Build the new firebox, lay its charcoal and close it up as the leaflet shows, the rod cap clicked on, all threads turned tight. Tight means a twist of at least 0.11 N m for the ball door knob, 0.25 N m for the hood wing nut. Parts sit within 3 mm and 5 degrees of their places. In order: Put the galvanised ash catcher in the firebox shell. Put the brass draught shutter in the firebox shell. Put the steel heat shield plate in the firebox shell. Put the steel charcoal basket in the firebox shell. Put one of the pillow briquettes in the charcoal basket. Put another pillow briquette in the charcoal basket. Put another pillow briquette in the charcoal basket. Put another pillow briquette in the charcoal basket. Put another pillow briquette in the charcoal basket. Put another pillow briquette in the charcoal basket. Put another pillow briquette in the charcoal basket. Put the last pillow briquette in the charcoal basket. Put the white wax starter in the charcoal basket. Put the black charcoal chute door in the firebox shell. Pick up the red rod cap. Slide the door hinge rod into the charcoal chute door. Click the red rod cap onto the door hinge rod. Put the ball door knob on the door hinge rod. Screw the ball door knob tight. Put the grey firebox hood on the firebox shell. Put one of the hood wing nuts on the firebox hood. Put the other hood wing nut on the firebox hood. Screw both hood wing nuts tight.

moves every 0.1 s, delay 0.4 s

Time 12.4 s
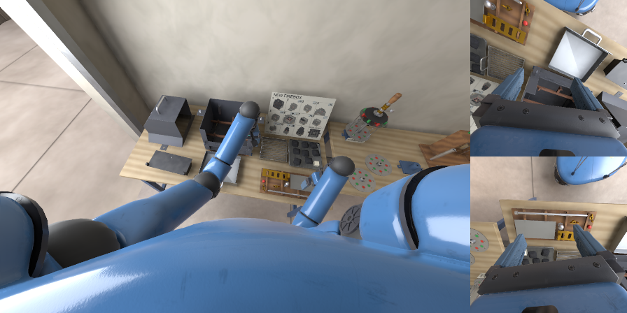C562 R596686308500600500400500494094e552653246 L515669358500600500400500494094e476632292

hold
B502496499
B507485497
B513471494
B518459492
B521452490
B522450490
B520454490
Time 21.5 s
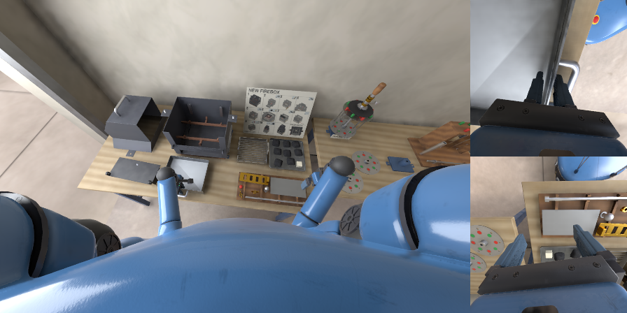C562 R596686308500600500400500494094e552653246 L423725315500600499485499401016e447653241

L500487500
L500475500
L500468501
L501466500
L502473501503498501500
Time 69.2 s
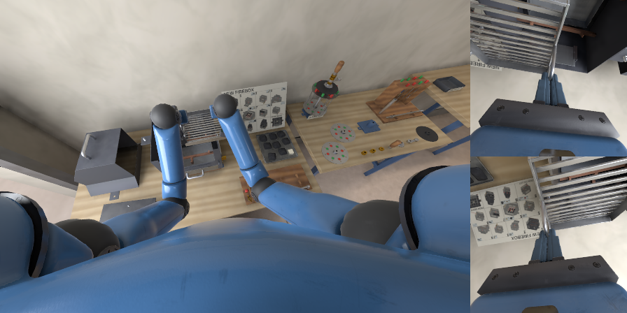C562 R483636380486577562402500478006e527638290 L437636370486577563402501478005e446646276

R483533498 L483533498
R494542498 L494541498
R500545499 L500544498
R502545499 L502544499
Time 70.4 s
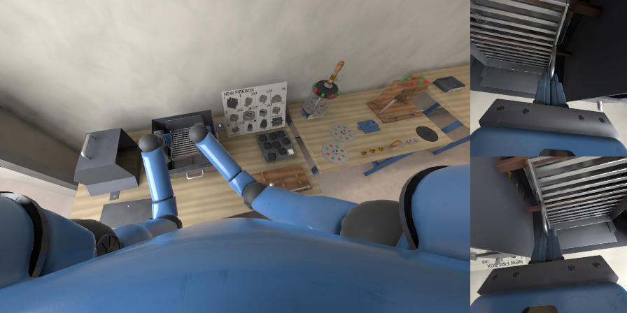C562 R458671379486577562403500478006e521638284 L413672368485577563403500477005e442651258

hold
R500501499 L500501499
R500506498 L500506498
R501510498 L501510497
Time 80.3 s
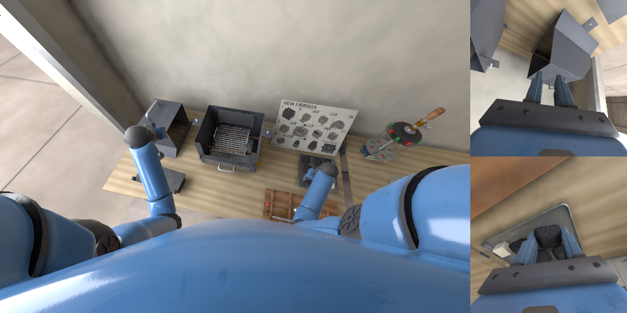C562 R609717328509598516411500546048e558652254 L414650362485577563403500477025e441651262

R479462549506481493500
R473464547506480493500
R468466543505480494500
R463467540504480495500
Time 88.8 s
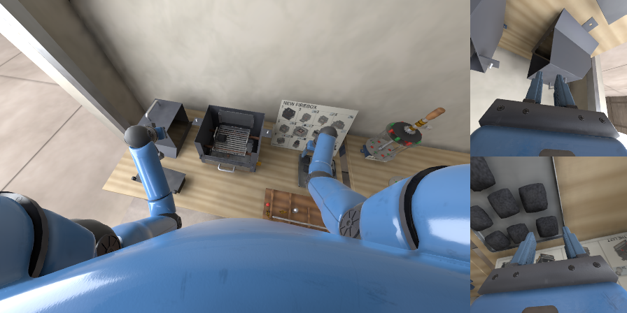C561 R614713364500600500404500528054e578637295 L414650362485577563403500477025e441651262

hold
hold
R500499500500500500491
hold
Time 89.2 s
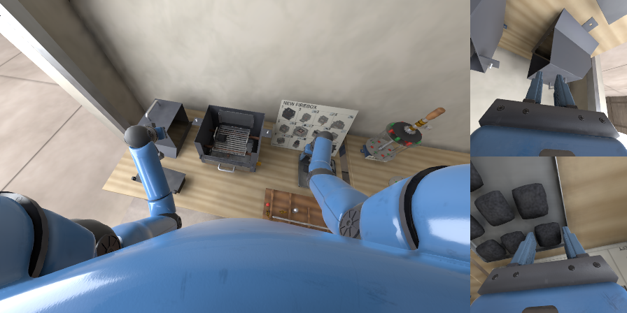C562 R614723363501600500404501530054e579635297 L414650362485577563403500477025e441651261

hold
R500500500
hold
hold
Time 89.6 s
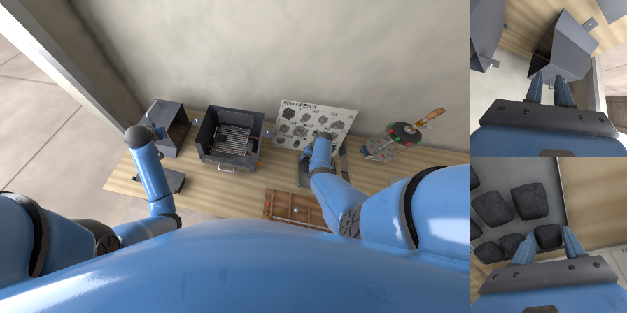C561 R614723363501600500404501530054e580634298 L414650362485577563403500477025e441651262

R500486501501500500496
R499471504
R498460513504497498500
R496454525508494497500
R493453535512492496500
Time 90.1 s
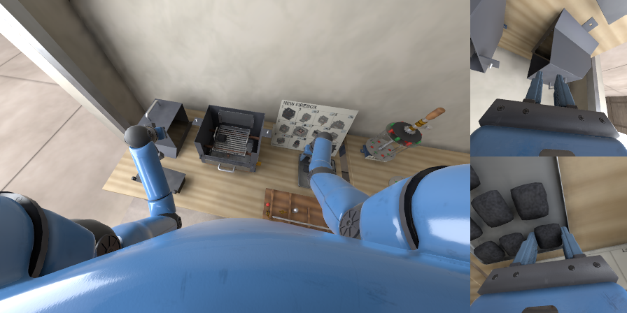C561 R614723363501600500404500530048e580634298 L414650362485577563403500477025e441651262

R491454542514490495500
R488455545515489494500
R486455546515488493500
R482456544515488493500
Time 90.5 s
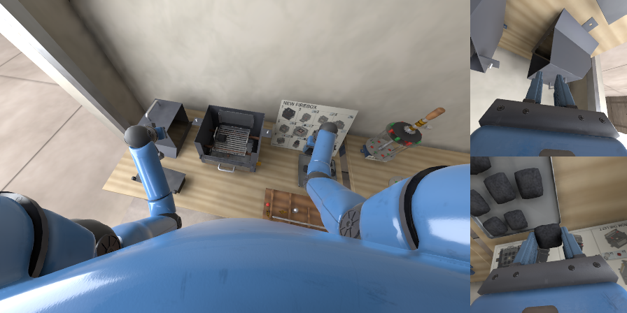C561 R613704372504599510403501524048e576637294 L414650362485577563403500477025e441651262

R479456542515488494500
R476455541515488494500
R474455539515488494500
R471455536514487494500
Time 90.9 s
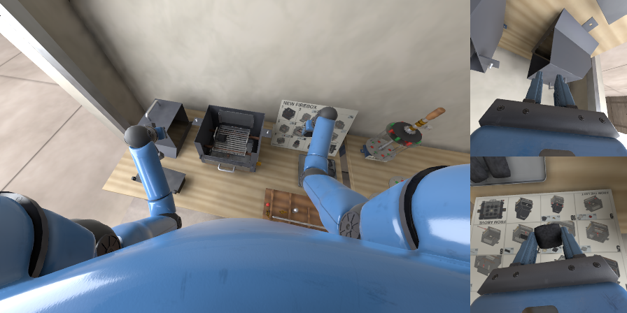C562 R607684392510594533401508507048e573636297 L414650362485577563403500477025e441651261

R468454534514487494500
R465454531513488494500
R463455527513488494500
R461455524512487494500
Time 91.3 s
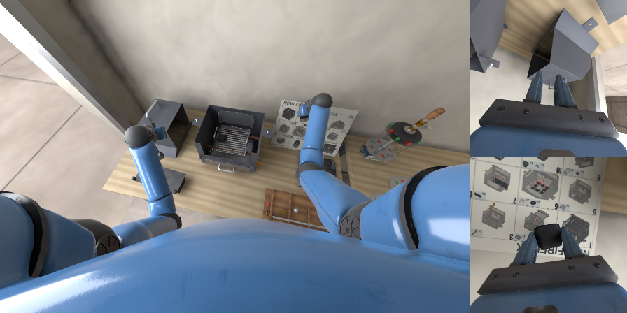C562 R596664409510583555402517491048e570634302 L414650362485577563403500477025e441651262

R458457521511487493500
R455457517510487493500
R453459513510487494500
R450461509508486494500
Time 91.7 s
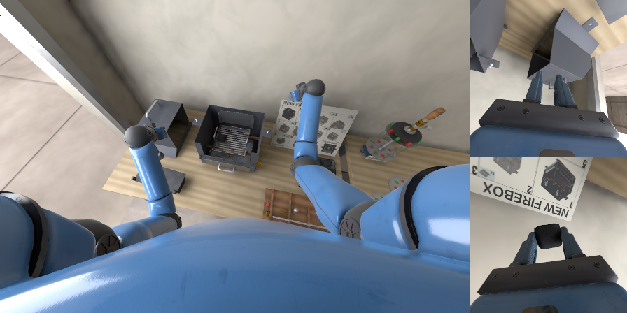C562 R580644423505570572407530477048e565631306 L414650362485577563403500477025e441651261

R448465504506486493500
R445470498504485492500
R443476492502484492500
R442485484498484491500
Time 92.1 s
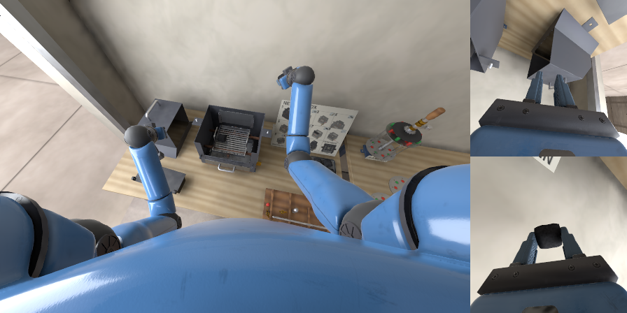C562 R560626430496558581417543465048e559628311 L414650362485577563403500477025e441651261

R443496476494484489500
R450510468489484489500
R457524461484485489500
R468535457480487488500
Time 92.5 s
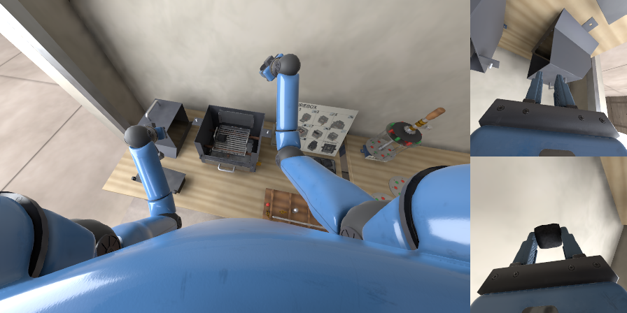C562 R535613428484556581433555449048e551625314 L414650362485577563403500477025e441651262

R479542456478490488500
R489548456477492489500
R495552457476494489500
R499554461477496490500
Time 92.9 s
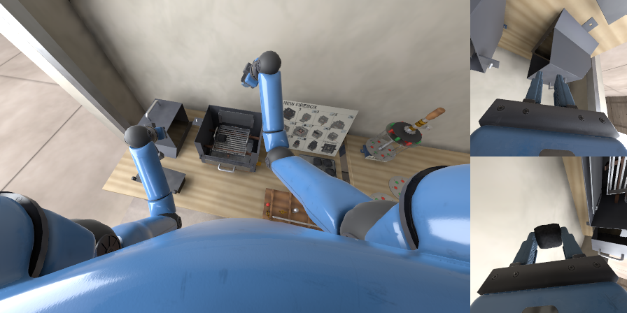C561 R513620413477573564458552426048e541625313 L414650362485577563403500477025e441651262

R502556464479497491500
R504558470482498492500
R504558476485499493500
R504557483489499495500
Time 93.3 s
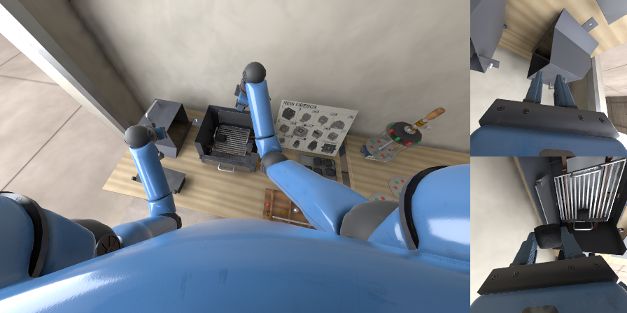C561 R508641394486593533474529408048e537627310 L414650362485577563403500477025e441651262

R503554489493499497500
R502544493495500498500
R501531495497500499500
R501515498499500499500
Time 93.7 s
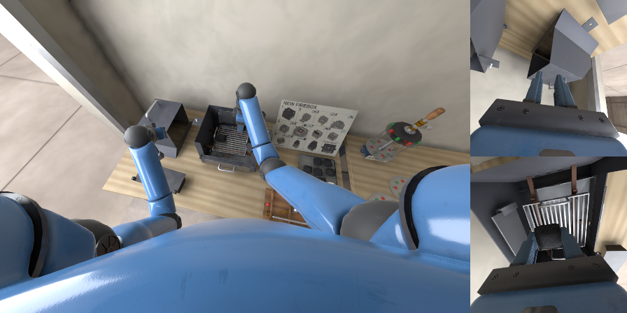C562 R510667382497600507479506402048e536631305 L414650362485577563403500477025e441651262

hold
R500499500
hold
R500501500
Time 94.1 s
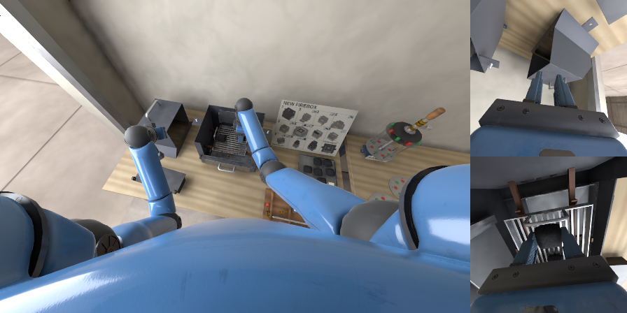C562 R511685379500600500480500402048e536632303 L414650362485577563403500477025e441651261

R500509500500501501500
R501518499500502501500
R501519499
R501515499500501500510
R500508500500500500506
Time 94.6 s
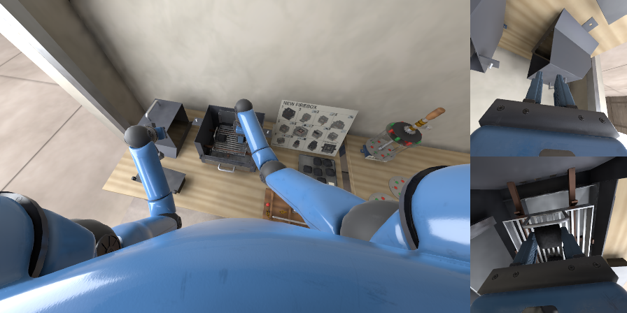C561 R511685379500600500480500402048e536632303 L414650362485577563403500477025e441651262

R500502500500500500500
hold
hold
hold
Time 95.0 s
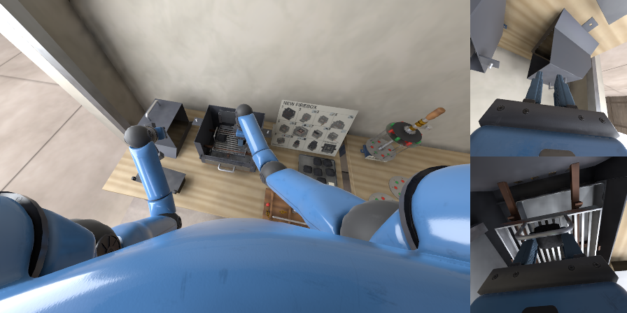C562 R511693379499600500478500403048e536633303 L414650362485577563403500477025e441651261

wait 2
R500486500
R500470500500500500507
R500455501502500501500
R501445503504499501500
